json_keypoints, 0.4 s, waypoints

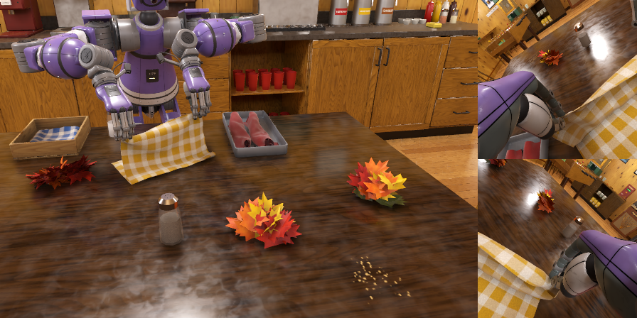R 661 -164 873, 7 2 -100, 96 26 7, 0, tips 15 47 121, 22 54 124, 4 56 124, -13 53 122. L 596 47 886, 7 0 -100, -99 -9 -7, 0, tips 16 -45 122, 22 -58 126, 4 -55 124, -12 -52 122. Base. Camera 1648 -202 1258, -84 31 -44, 35 94 0
{"right": {"points": [652.7, -166.0, 993.1, 651.0, -166.6, 872.7, 670.3, -161.4, 874.1], "thumb": [15.0, 47.1, 121.3], "index": [21.6, 54.2, 124.1], "middle": [4.5, 55.9, 124.0], "ring": [-12.7, 52.6, 121.7]}, "left": {"points": [587.6, 46.9, 1005.8, 585.7, 46.4, 885.4, 605.5, 48.2, 886.8], "thumb": [16.0, -44.7, 122.1], "index": [21.6, -58.1, 125.6], "middle": [4.1, -54.5, 123.8], "ring": [-12.5, -51.7, 121.7]}, "base": [0.0, 0.0, 0.000]}

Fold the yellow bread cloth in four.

{"right": {"points": [636.3, -170.7, 978.3, 630.2, -172.8, 858.0, 649.5, -167.5, 858.6], "thumb": [17.7, 57.8, 116.7], "index": [20.6, 46.2, 120.8], "middle": [4.7, 51.5, 122.1], "ring": [-12.7, 53.2, 121.7]}, "left": {"points": [568.5, 41.9, 989.4, 562.3, 40.9, 869.1, 582.2, 42.6, 869.8], "thumb": [17.7, -58.5, 116.1], "index": [20.1, -45.5, 120.8], "middle": [4.4, -51.0, 122.1], "ring": [-12.5, -52.1, 121.7]}}
